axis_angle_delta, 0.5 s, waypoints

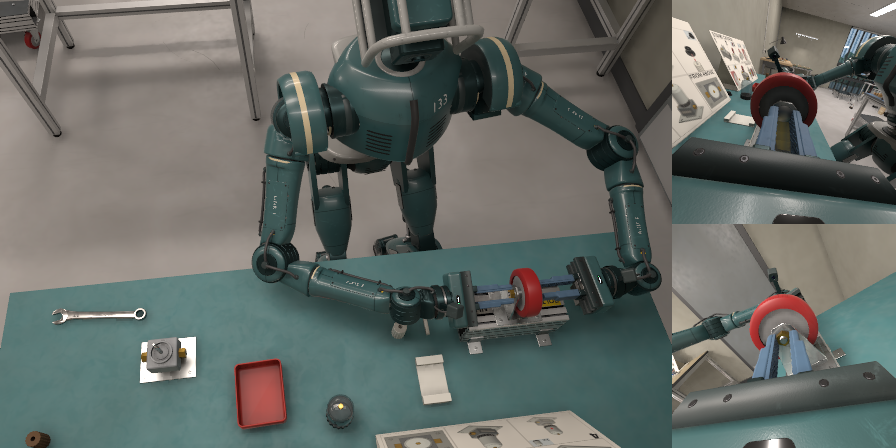R 486 111 164, 13 99 0, 94 -13 -33, 16. L 497 193 166, -12 -99 3, -99 12 -2, 17. Base. Camera 778 -345 1204, -45 14 -88, 25 97 2

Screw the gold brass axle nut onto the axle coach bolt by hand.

right position: 0.0 0.1 0.1; rotation: 0.14 0.99 0.00 49.3; gripper: 1.4
left position: 0.0 0.0 0.0
